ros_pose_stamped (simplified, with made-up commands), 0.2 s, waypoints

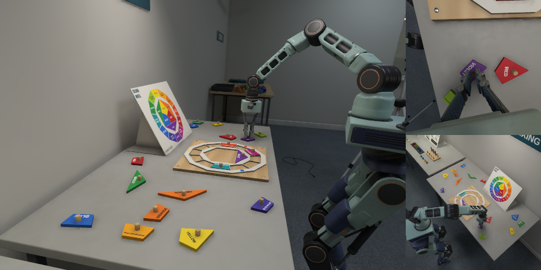R 545 -129 34, 0 0 -100, 87 50 0, 12. Base. Camera 158 1180 427, 43 -85 -29, -89 -46 4
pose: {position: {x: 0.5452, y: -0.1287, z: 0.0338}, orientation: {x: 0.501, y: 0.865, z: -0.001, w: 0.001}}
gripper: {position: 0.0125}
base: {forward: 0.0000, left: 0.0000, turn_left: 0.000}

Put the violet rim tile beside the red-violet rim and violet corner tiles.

pose: {position: {x: 0.5451, y: -0.1287, z: 0.0342}, orientation: {x: 0.501, y: 0.865, z: -0.001, w: 0.003}}
gripper: {position: 0.0004}
